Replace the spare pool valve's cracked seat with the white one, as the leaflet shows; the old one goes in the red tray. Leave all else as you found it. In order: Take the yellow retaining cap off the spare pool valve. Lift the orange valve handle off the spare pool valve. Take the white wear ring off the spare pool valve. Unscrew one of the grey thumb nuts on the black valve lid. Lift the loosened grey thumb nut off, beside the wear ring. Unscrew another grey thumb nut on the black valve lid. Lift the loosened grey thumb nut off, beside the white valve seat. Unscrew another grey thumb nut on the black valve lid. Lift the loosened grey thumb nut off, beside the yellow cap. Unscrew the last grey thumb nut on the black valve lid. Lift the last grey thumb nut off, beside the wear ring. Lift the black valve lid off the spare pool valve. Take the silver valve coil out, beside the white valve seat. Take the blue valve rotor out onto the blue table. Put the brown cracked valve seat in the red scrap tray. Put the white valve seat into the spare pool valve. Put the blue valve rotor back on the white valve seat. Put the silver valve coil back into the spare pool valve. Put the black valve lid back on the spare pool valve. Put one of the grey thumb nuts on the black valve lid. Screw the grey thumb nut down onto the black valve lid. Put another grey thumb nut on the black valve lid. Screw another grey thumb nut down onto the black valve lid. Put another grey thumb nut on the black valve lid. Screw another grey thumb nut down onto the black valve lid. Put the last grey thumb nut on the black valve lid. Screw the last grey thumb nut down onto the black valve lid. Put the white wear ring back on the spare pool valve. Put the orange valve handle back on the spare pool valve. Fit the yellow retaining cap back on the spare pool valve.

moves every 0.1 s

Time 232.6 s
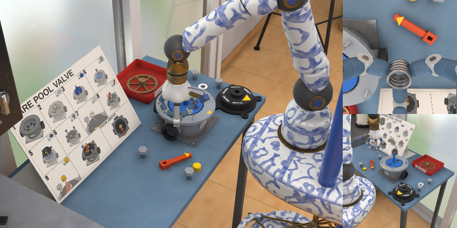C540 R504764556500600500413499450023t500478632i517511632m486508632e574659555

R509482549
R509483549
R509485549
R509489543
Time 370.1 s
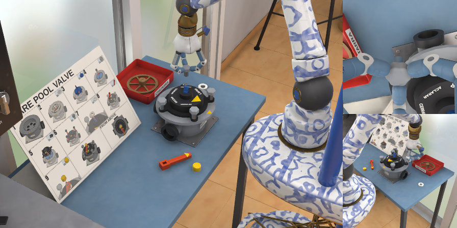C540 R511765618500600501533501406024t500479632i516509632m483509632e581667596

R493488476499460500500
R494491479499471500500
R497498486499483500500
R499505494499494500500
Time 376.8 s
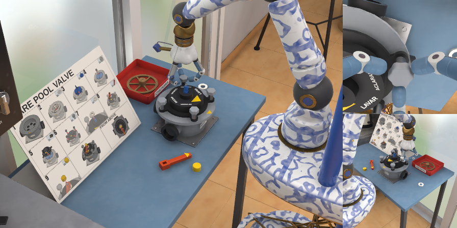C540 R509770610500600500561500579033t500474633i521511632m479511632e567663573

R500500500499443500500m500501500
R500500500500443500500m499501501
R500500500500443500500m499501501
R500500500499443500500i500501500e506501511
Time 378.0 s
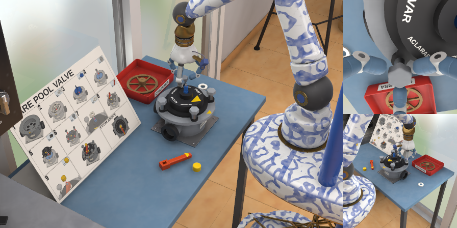C540 R509770610500600500407500464035t500474633i522513632m478513633e573664584

R500500500500444500500
R501500500500443500500
R500500500500443500500
R500500500500443499500
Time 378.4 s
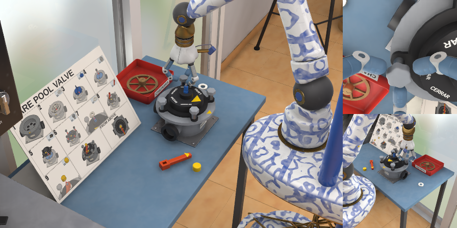C540 R509770610500600500467500406035t500474633i522513632m478513633e576665589

R500500500500443499500
R500500500499443500500
R500500500499443500500
R500500500500447500500t500503500i498499500m502499500e508507516
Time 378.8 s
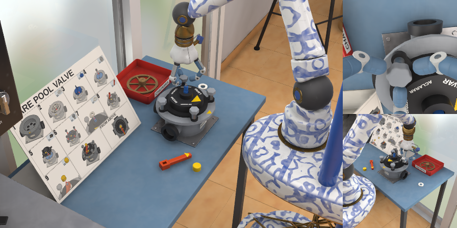C540 R509770610500600500549500413035t500474633i522513632m478513633e578667595

R500500500500466500500t500505500i496498500m504497500
Rt500505500
R500500500500498500500t500504500i496498500m504497500
R500500500500504500500t500498500i496498500m502499500
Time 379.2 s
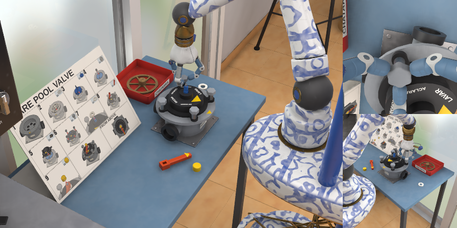C540 R509770610500600500566500425026t500479633i518511633m482510633e580669598

R500500500500524500500t500499500i499500500
R500500500500546500500t500503498i497498498m505497497
R500500500500556500500t500507496i493496495m509495494
R500500500501558500500t500508495i490494493m511493492
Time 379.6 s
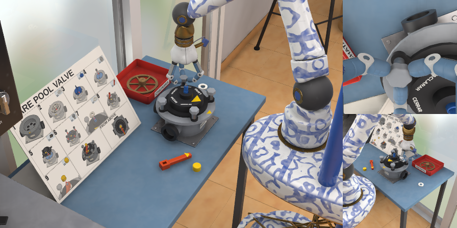C540 R509770610500600500504500400024t500479632i517509632m484511632e577667593

R500499500501558500500t500507496i490495494m510493493
R500499500500557500500
R501499500500557500500
R501498500501557500500
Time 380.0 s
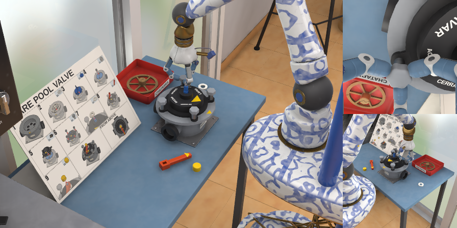C540 R508770610500600500426500432023t500480632i516509631m484510632e574665588

R501498500501557500500
R501499500500558501500
R501499500500558501500
R501498500500557500500
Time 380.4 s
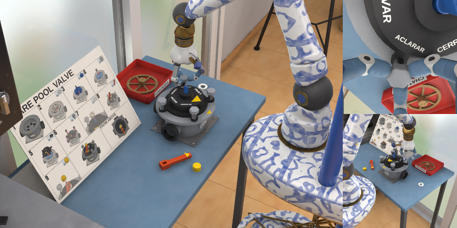C540 R508771610500600500401500513023t500480632i516509632m484510632e572664583

R501498500500557500500
R501499500501558500500
R501499499501557500500
R501498499500558500500
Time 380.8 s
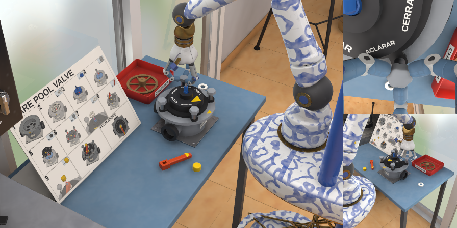C540 R508771610500600500446500584023t500480632i517510632m484510632e570664579

R501498499500558500500
R501498499500557500500
R501498499500558500500
R501498499501558500500
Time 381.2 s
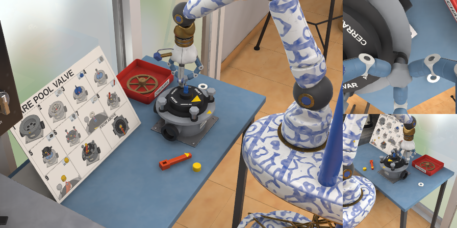C540 R509771610500600499530501595023t500480632i517509632m484510632e568664576

R500498499501557500500
R500498499500557500500e498500495
R500498499500558500500
R500498499501557500500
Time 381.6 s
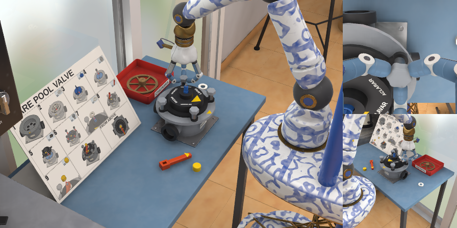C540 R509771610500600500592500539023t500480632i517509632m484510632e566664573

R500498499501558500500
R500498499500554500500
R500498499500533500500
hold
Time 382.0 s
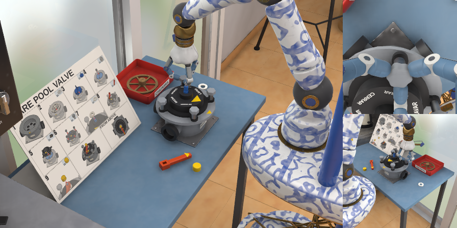C540 R509771610500600500598500478023t500480632i517509632m484510632e564664569

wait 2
Rt500503498i495498497m505496497
Rt500499500i499500500m501500500
R500498499500498500500i501500500m499500500
R500499500500494500500t500499500i501501500m498501500
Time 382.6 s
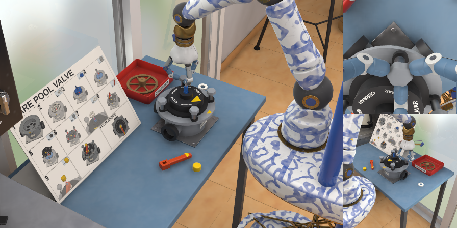C540 R509770610500600500598500480026t500478632i519510633m483511633e564664569

R500499500500474500500t500498499i501501499m498501499
R500499500500453500500t500497499i502501499m498501499
R500500500500443500500t500497500i503501499m497501500
R500500500500441499500m498501500
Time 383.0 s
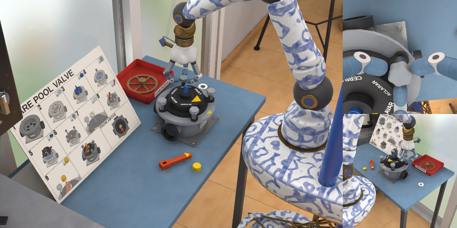C540 R509770610500600500588500548032t500475632i521512632m480512632e566664572

R500500500500441499500i501501500m498501500
R500500500499442500500
R500500500499442500500i500501501
R500500500500441500500t500500501
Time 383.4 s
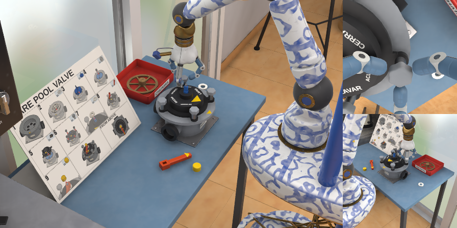C540 R509770610500600500519500598034t500475632i522513632m479513632e568664575

R500500500500442500500m499500500
R501500500499442500500
R501500500499442500500e506501512
R500500500500442500500
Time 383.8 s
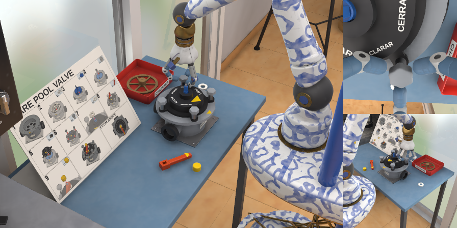C540 R509770610500600500436500577035t500475633i522513633m478513632e570664579

R500500501500442500500
R500500500500442499500
R500500500500442499500
R500500500499441500500
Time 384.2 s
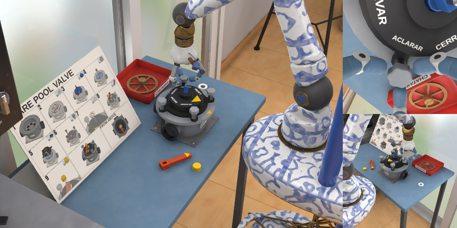C540 R509770610500600500400500500035t500475633i522513633m478513632e572664582

R500500500499442500500
R500500500500442500500
R500500500500442500500
R500500500500442499500e507504514
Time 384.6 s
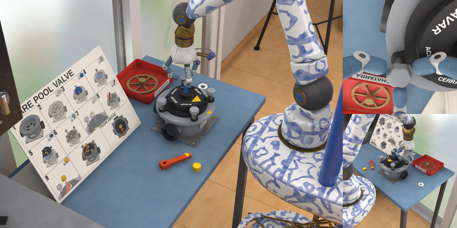C540 R509770610500600500437500422035t500475633i522513633m478513632e574665587

R500500500500442499500
R500500500499442500500
R501500500499441500500
R501500500500446500500t500503500i498498500m502499500
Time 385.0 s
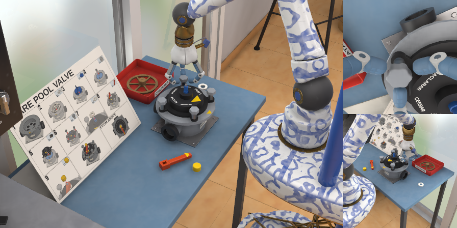C540 R509770610500600500520500402035t500475633i522513633m478513632e577667593

R500500500500465500500t500505500i496497500m504497500
R500500500500487500500t500505500i496497500
Rt500504500i495498500m504497500
R500499500500504500500t500498500i495498500m504498500
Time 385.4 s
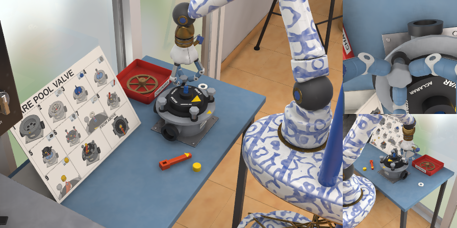C540 R509770610500600500539500408025t500479633i517510633m482510633e578668595

R500500500500525500500t500499499i499500499m501500499
R500500500500547500500t500503497i496497496m504498496
R499500500500557500500t500507496i491495494m508494494
R500499500501559500500t500508496i489494493m510493493
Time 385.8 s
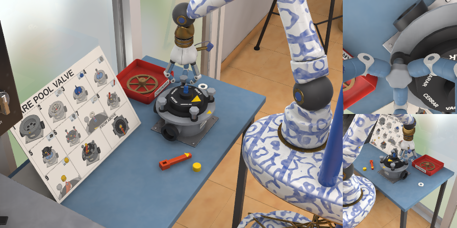C540 R509771610500600500471500404023t500479632i517509632m483511632e576666591

R500499500501559500500
R500499500500558500500i490495494
R500498500500558500500
R500498500501559500500
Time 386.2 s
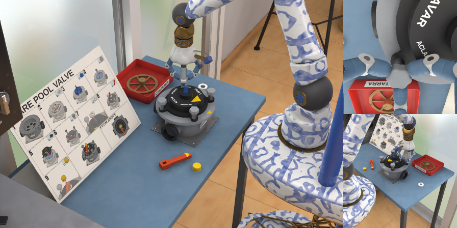C540 R508771610500600500408500462023t500480632i516509632m483511632e573665586

R500499500501559500500
R501499500500559501500
R501498500500559501500
R501498500501558500500
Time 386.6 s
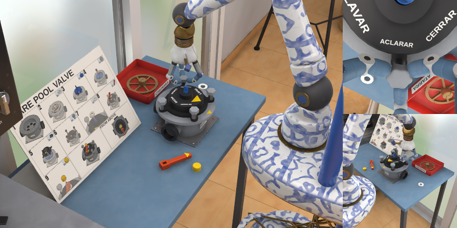C540 R508771610500600500412500547023t500480632i516509632m483511632e571664581

R501499500501558500500
R501498500500560500500
R501498500500559500500
R501499500501559500500
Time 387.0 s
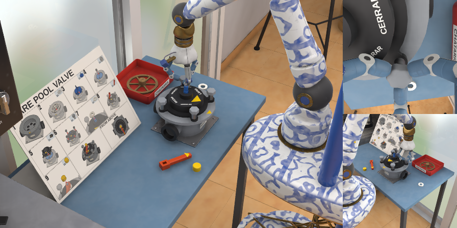C540 R508771610500600500481500598023t500480632i516509632m483511632e569664577

R501498499501559500500
R501498499500559500500e498499494
R501498499500559500500
R501498499501559500500
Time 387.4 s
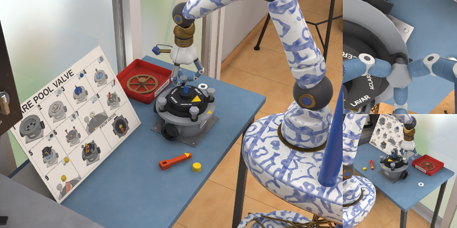C540 R508771610500600499565500576023t500480632i516509632m483511632e567664574

R501498499501558500500
R501498499500558500500i489496493
R500498498500559500500
R500498498501555500500
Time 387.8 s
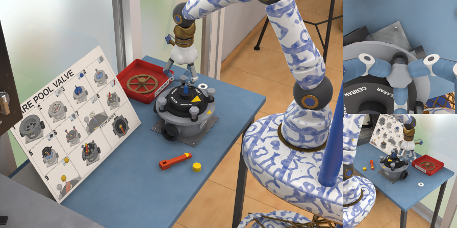C540 R509771610500600500600500498023t500480632i516509632m483511632e565664571

R500498498501534500500
R500498499500512500500
hold
hold
R500498498t500503498i494498497m505497497
